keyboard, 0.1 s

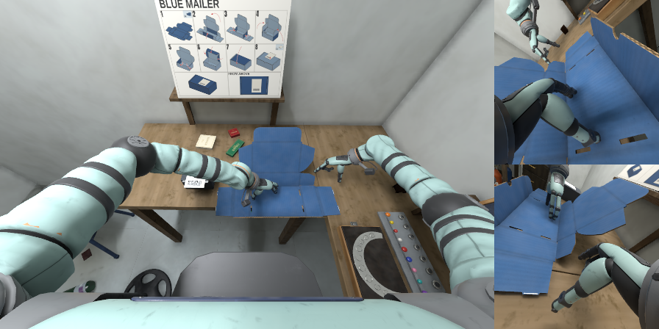R 334 617 395, -13 97 -22, -89 -1 46, 61, tips 13 -11 103, 13 89 104, 5 37 63. L 70 647 323, 2 100 1, -95 2 -31, 81, tips 14 7 103, 18 -88 105, 4 -89 105. Base. Head 0 52. Camera 661, 0 81 59, 100 0 0

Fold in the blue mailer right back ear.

R> a5 f4 L> x13
